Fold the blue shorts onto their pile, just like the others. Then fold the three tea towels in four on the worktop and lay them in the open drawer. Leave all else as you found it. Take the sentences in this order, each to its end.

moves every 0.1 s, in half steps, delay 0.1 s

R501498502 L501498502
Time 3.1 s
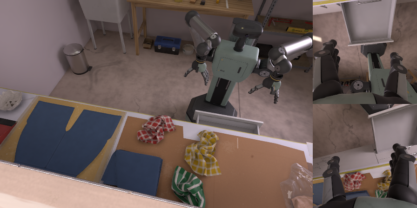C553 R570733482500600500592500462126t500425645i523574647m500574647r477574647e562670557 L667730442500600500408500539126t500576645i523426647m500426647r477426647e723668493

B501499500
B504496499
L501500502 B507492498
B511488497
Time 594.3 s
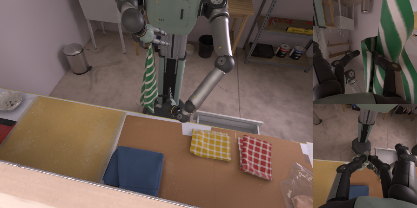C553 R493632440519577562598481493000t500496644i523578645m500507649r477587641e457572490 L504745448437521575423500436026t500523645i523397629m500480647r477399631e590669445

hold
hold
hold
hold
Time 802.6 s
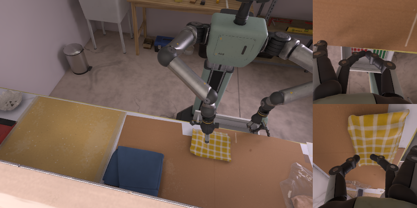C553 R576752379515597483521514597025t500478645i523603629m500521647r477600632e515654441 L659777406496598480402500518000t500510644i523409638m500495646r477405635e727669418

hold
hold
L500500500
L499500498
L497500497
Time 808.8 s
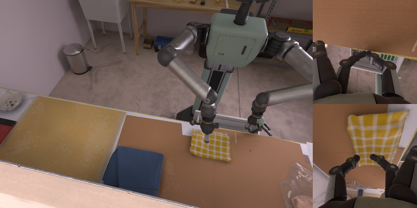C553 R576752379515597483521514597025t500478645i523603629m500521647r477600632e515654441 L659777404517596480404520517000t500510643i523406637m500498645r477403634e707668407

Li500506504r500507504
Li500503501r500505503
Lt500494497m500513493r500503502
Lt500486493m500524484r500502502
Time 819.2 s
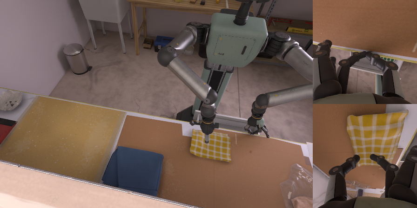C553 R576752379515597483521514597025t500478645i523603629m500521647r477600632e515654441 L658778402517596480404520517000t500510641i523418643m500499643r477418643e707669407

Lt500505502i500502501m500496502r500502500
Li500495498r500496498
Lt500498499i500490495m500508496r500490495
Lt500488494m500521486
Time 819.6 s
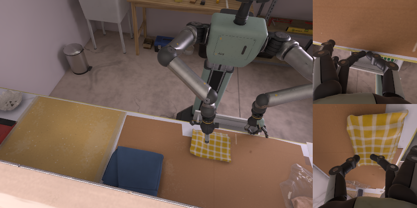C553 R576752379515597483521514597025t500478645i523603629m500521647r477600632e515654441 L659778402517596480404520517000t500512642i523422645m500495645r477422645e707669407

Lt500483491i500498499m500528480r500498499
Lt500488494i500507503m500520487r500507503
Lt500495497i500507504m500510494
L500498500t500501501i500507503m500501500r500507503
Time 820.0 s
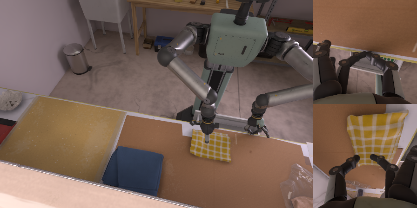C553 R576752379515597483521514597025t500478645i523603629m500521647r477600632e515654441 L658778402517596480404520517000t500511641i523417642m500499643r477417642e707669407

L499498496t500506502i500507503m500495503r500507503
L500498494i500498499r500498499e497492497
L500498492t500503501i500491496m500499500r500491496
L497500490t500493497i500489495m500515491r500489495
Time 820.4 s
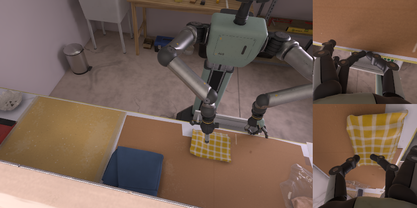C553 R576752379515597483521514597025t500478645i523603629m500521647r477600632e515654441 L659778402517597480404520517000t500512641i523424646m500495645r477424646e707668407

L497500490t500483492i500494497m500528481r500494497
L498498492t500483491i500501500m500527481r500501501
L498498494t500488495i500507503m500519488r500507504
L499498498t500495498i500507504m500511494
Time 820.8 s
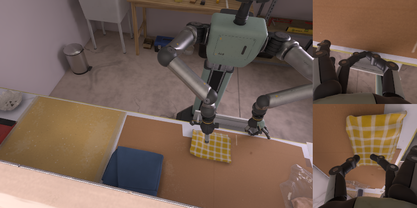C553 R576752379515597483521514597025t500478645i523603629m500521647r477600632e515654441 L658778400517597480404520518000t500510640i523416642m500499643r477416642e707668407

Lt500502501i500507503m500501500r500507503
Lt500506502i500507503m500495502r500504501
Li500498499m500496502r500498499
Lt500502501i500491496m500501500r500491496
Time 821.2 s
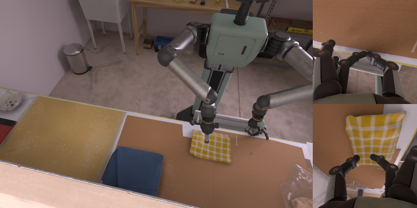C553 R576752379515597483521514597025t500478645i523603629m500521647r477600632e515654441 L658778399517596479404520517000t500512641i523425646m500496644r477424646e707668407

Lt500492497i500489494m500516491r500490495
Lt500483492i500494497m500528481r500495497
Li500503501m500524484r500502501
Lt500491496i500507503m500514491r500507504
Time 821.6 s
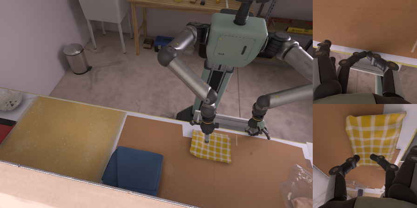C553 R576752379515597483521514597025t500478645i523603629m500521647r477600632e515654441 L658778399517596480404520517000t500511641i523415641m500499643r477415642e707668407

Lt500498499i500507503m500505497
Lt500505502i500507503m500496502r500507503
Lt500506502i500501501m500496502r500501500
L500498500t500505502i500494498m500497502r500495497
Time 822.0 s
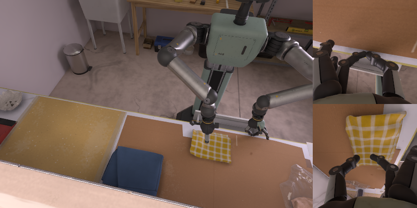C553 R576752379515597483521514597025t500478645i523603629m500521647r477600632e515654441 L658778399517596479404520517000t500512641i523423645m500496644r477423646e707668407

L499500496t500495498i500490495m500511494r500490495
L498500494t500486494i500493496m500525485r500493496
L500500492t500482491i500499499m500528480r500499499
L500498492t500485493i500506503m500522485r500506503
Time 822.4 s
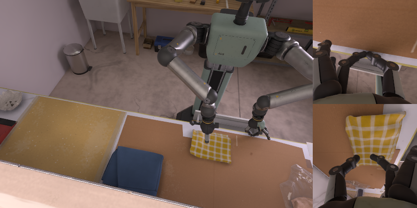C553 R576752379515597483521514597025t500478645i523603629m500521647r477600632e515654441 L658778399517597480404520518000t500511641i523416642m500499643r477415642e707668407

L500498492t500492497i500507503m500513492r500507503
L498498492t500499500i500507503m500504498r500507503
L498498494t500506502i500507503m500496502r500507503
Li500500501m500496502r500500501
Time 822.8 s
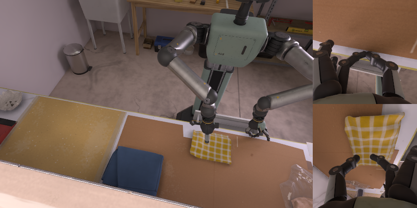C553 R576752379515597483521514597025t500478645i523603629m500521647r477600632e515654441 L659778397517596480404520517000t500511641i523422645m500497644r477422645e707668407

Li500493497r500493497
Lt500495498i500489495m500511494r500489495
Lt500486494i500492496m500525485r500492496
Lt500482491i500499500m500528480r500499499
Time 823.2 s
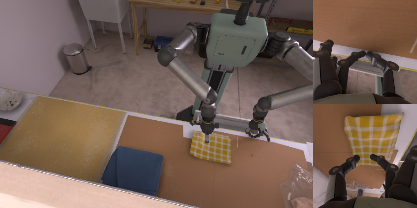C553 R576752379515597483521514597025t500478645i523603629m500521647r477600632e515654441 L658778396516596480404520517000t500512641i523416642m500498643r477416642e707668407

Lt500489495i500507504m500518489r500506503
Lt500496499i500507504m500508496r500507504
Lt500503501i500507503m500499501r500507503
Lt500505502i500502501m500496502r500504502
